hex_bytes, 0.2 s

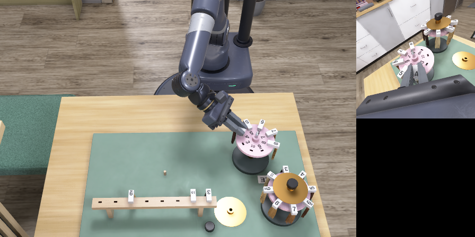R 193 987 700, 76 55 -35, -41 0 -91, 14. Base. Camera 1144, 0 80 60, 100 0 0

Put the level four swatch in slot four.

7D680881C800800800EB0800800800
